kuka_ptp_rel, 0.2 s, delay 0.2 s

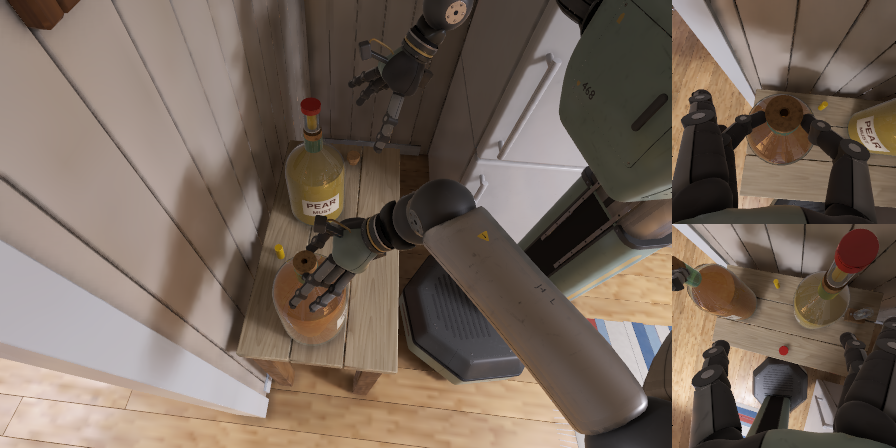R joints 111 43 -93 135 -81 -10 -92, 488 -136 407, 47 11 -88, 10 -99 -7, 126, tips 0 -76 145, 23 103 129, 0 74 147, -23 103 129. L joints 80 42 -85 115 -65 -45 -130, 628 125 317, 69 -12 -71, -17 -98 -1, 38, tips 0 28 144, 23 -85 142, 0 -27 147, -23 -78 145. Torso joints 777. Base. Camera 612 402 888, -5 -53 -85, -100 10 0

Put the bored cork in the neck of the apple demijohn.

R: PTP_REL {A1 0.03, A2 0.01, A3 0.02, A4 0.09, A5 -0.03, A6 0.01, A7 0.09}
L: PTP_REL {A1 0.96, A2 -0.09, A3 0.57, A4 0.38, A5 -1.73, A6 0.81, A7 1.32}
L: GRIP(49.4)
L: SET_thumb({thumb_x 0.0, thumb_y 7.8, thumb_z 1.1})
L: SET_index({index_x 0.0, index_y -7.3, index_z -6.0})
L: SET_middle({middle_x 0.0, middle_y -7.7, middle_z 0.7})
L: SET_ring({ring_x 0.0, ring_y -11.1, ring_z -6.1})
